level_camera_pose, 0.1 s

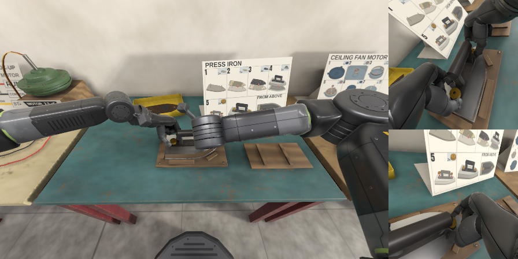R 53 407 323, -21 96 20, 70 0 71, 13, tips 15 28 124, 15 68 125, 7 44 64, -10 40 57, -22 41 52. L -83 405 318, 21 96 -21, -70 0 -71, 13, tips 16 -29 124, 15 -69 125, 7 -44 67, -10 -40 60, -22 -40 54. Base. Head 0 37. Camera 478, 0 73 68, 100 0 0
R513602331479596520570500571013t500500500i500500500m500500500r500500500l500500500 L479601329521596479430500429013t500500500i500500500m500500500r500500500l500500500 B500500500 E500500

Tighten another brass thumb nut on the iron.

R513602331473596510536500593015t500498500m500499507r500500505l501498504 L479602329525596484447500415013i500501500l501500499
